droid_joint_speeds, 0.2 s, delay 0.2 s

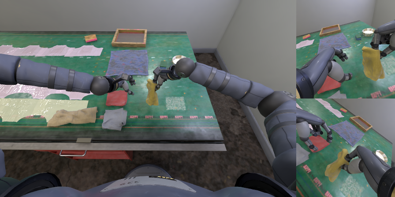R joints 63 36 -73 104 53 -60 51, 543 -41 1006, -12 23 -97, 93 36 -4, 0, tips 15 38 125, 25 50 126, 8 52 126, -10 43 56, -22 42 51. L joints 99 40 -130 114 18 -38 132, 542 85 997, 9 -46 -88, -100 -4 -8, 50, tips 15 -14 124, 23 -79 125, 6 -79 125, -10 -40 66, -21 -39 59. Torso joints 797. Base. Head 0 55. Camera 122 0 1498, 57 0 -82, 0 -100 0

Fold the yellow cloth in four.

[0.13, -0.08, -0.05, -0.15, 0.32, -0.08, -0.57, 1.00, 0.000, 0.000, 0.000, 0.000, 0.000, 0.000, 0.000, 0.000, 0.000, 0.000, 0.000, 0.000, 0.000, 0.000, 0.000, -0.06, 0.12, 0.02, 0.03, -0.10, 0.07, 0.02, 0.48, 0.000, 0.000, 0.000, 0.000, 0.000, 0.000, 0.000, 0.000, 0.000, 0.000, 0.000, 0.000, 0.000, 0.000, 0.000, 0.000, 0.000, 0.000, 0.00, 0.00, 0.00]
